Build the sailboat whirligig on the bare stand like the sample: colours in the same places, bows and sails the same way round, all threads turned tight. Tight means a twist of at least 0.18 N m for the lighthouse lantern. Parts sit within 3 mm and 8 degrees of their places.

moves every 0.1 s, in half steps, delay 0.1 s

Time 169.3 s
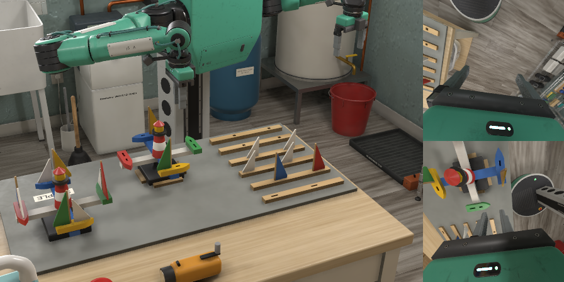C529 R483702671500600500458500591028e388664676 L618688751500600500578500563110e652649837

R604530498e606504431
R604530498e608508439
R604530498e610510447
R604532498e610512456
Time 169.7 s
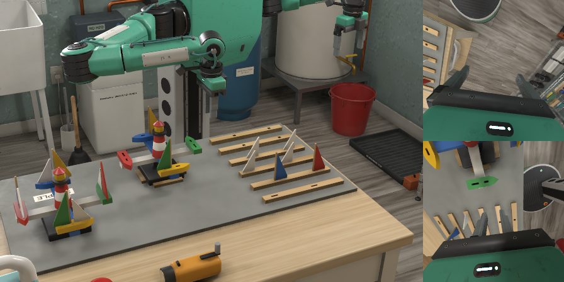C529 R506709670500600500458500591028e411664661 L618688752500600500578500563110e652649838

R604530498e608514464
R602532499e610514472
R594538496
R580542497497500499500
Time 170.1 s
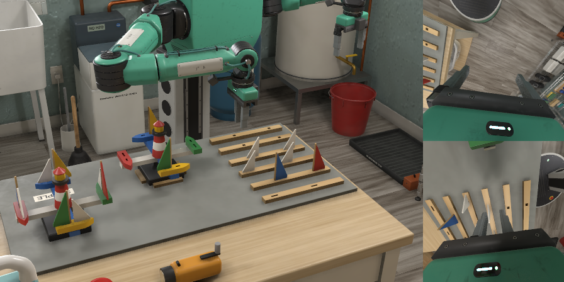C529 R528716670500600501458499591028e434667652 L618688752500600500578500563110e652649838

R549544498
R518540499
R500524500
hold
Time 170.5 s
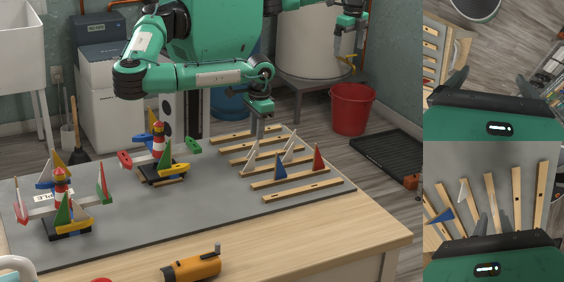C529 R538725669500600500458500591028e446671651 L618688752500600500578500563110e652649838

hold
hold
hold
hold
hold
